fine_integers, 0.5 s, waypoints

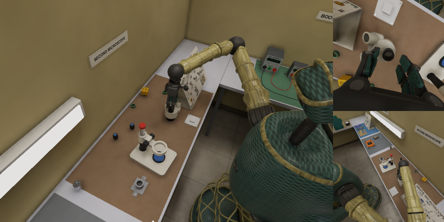R 545 -387 166, 0 0 -100, 17 99 0, 54. Base. Camera 536 508 1020, 3 -69 -72, -99 -12 7
54492,-38680,16598,-2680,-31257,50,5410,0,0,0

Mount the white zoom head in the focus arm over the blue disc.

54405,-38605,11396,-2688,-31280,47,5413,-1,0,1
